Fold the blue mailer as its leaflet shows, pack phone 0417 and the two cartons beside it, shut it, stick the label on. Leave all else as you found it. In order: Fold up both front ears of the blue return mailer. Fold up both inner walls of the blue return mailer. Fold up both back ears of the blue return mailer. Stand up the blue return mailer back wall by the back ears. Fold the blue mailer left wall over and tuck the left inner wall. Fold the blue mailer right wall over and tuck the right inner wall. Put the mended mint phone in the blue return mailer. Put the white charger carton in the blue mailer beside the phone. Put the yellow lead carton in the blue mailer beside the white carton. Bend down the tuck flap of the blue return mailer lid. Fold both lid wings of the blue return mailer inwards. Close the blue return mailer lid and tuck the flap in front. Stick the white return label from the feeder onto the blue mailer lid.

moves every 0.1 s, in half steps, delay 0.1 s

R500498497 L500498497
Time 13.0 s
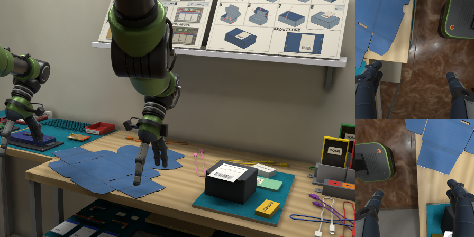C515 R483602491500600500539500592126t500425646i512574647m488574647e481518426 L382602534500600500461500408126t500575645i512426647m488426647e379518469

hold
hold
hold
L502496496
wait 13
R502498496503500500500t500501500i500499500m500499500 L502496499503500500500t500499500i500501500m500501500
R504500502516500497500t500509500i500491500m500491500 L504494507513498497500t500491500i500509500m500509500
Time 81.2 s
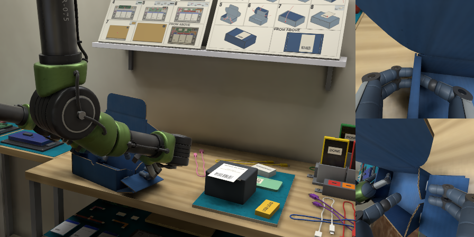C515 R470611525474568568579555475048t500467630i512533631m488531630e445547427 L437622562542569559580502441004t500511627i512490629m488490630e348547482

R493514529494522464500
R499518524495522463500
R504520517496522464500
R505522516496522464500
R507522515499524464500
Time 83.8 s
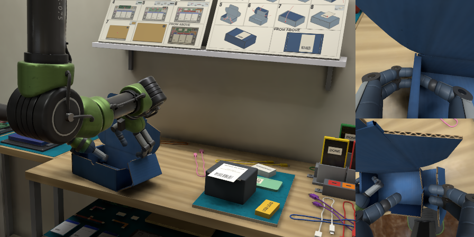C515 R469599523504593537580519443048t500467630i512533631m488532631e440547417 L437622562542569559580502440004t500511627i512490629m488490630e348547482

hold
hold
R535500476500498510500
R569502451504494520500
R596512431507492528500
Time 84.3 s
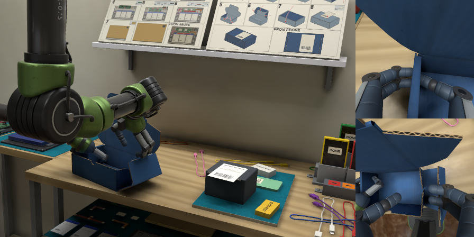C515 R470599523502593537580521443048t500467630i512533631m488532631e440547418 L437622562542569559580502440004t500512627i512490629m488490630e348547482

R597528429510492528500
R581550441514490530500
R555568457518490532500
R520572486524490532500
R486568511524492529500
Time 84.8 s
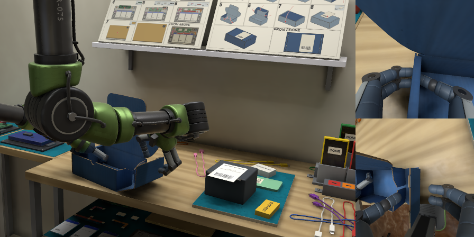C515 R487606509480588544577542451048t500467630i512533631m488532631e444547425 L437622562542569559580502440004t500511627i512490629m488490630e348547482

R458558531523492525500
R448546540521492519500
R458526531517494512500
R474508519512498505500
R486494509510498502500
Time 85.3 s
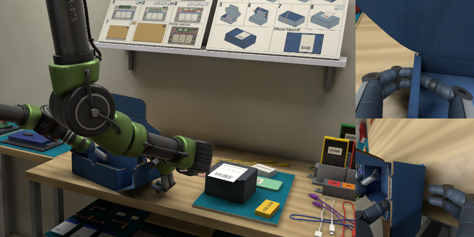C515 R480617514462574556570562465048t500467630i512533631m488532631e453546432 L437622562542569559580502440004t500511627i512490629m488490630e348547482

R488488507511498501500
R485484510514498499500
R479480515517498496500
R471476524518498490500
R462478536517500486500
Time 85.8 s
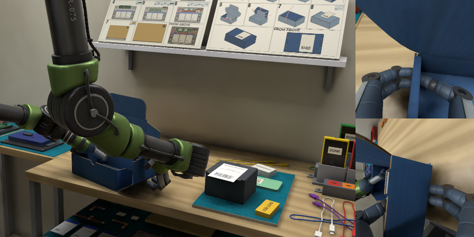C515 R477615517462568562570565472048t500467630i512533631m488532631e451546431 L437622562542569559580502440004t500511627i512490629m488490630e348547482

R461482544514504479500
R465490549508508472500i500499500
R471498547502514467500i500498499
R477504542496516464500
R487512534494520461500i500495499
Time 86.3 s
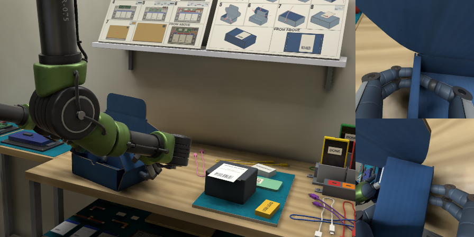C515 R470611525475569568579555474050t500467630i512536631m488533631e444547426 L437622562542569559581502441004t500511627i512490629m488490630e348547482

R494518528495520460500i500494499m500498500
R502524524497522461500m500497500
R506526523497522461500i500494500
R509526521498524463500i500494500m500497500
R511524520501524463500
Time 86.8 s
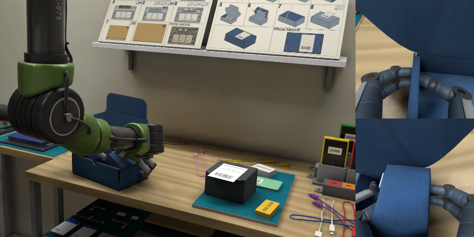C515 R470615530506574567586530459050t500466630i512533630m488533631e439547418 L437622563541569560581503442004t500511627i512489629m488490630e348547482

R511522520501524463500
R510520518502524465500t500502500
R507514512503518475500i500497501
R504508507501510486500t500501499i500498501m500500499
Ri500499501m500501500
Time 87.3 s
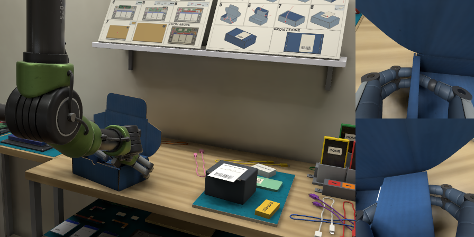C515 R472618534536569563582509444046t500468630i512530630m488531631e440546415 L437622563541569560581502441004t500511627i512489629m488490630e348547482

R501502502
Ri500501500
Rt500499500
R498498501498498501500t500491511i500509511m500508510
R494496502497496503500t500483518i500518518m500515516
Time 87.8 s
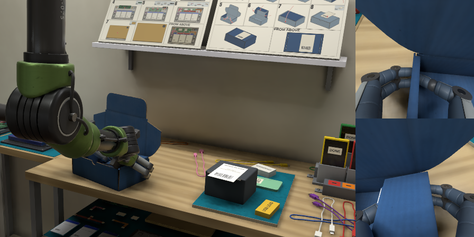C515 R473619534538568563582507443046t500468629i512531631m488532631e440546415 L437622563541569559581502441004t500511627i512489629m488490630e348547482

R491492502497494503500t500483517i500519516m500515514
R489488499495496504500t500489508i500511507m500510508
R489484496495498504500i500502500m500506504
R486482493494498508500t500499499i500503498m500498501
R486482493494498508500t500504499i500501499m500493500
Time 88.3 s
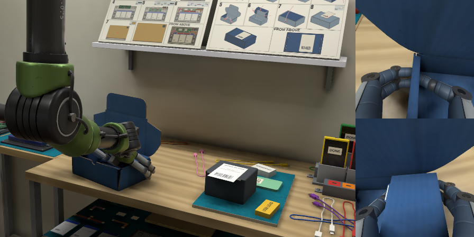C515 R471617534535570562583507445084t500449647i512550648m488550647e440546414 L437622562542569559581502441004t500511627i512489629m488490630e348547482

R488482495493496511500t500504499m500492499
R489484496495494512500i500499500m500494499
R490484498496492514500t500499499i500497499m500504499
R489484496500488518500t500498500
R491482495502484524500i500498500
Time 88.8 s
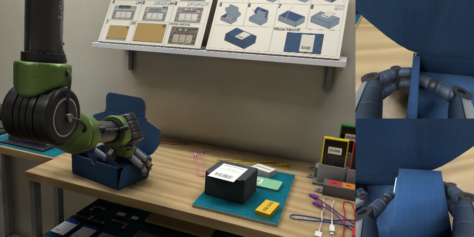C515 R468613532527575560584512448080t500452646i512551647m488547647e439546413 L437622562542569559580502440004t500511627i512490629m488490630e348547482

R492482491506480529500m500501500
R495480488509476534500i500497501
R499480486514474535500i500496500
R503480485515474537500i500495500
R505482488514476533500i500495500m500498500
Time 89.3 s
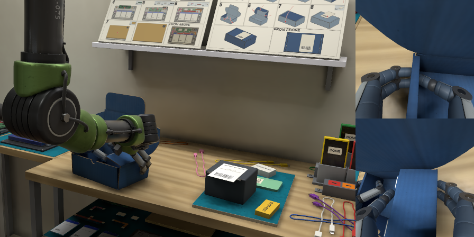C515 R466609530502575566587532461084t500450646i512552647m488551647e438546416 L437622562542569559580502440004t500511627i512489629m488490630e348547482

R506488492510482528500i500495500
R505492496505488519500i500495500
Ri500495500m500498500
Ri500495500m500498500
Rm500497500
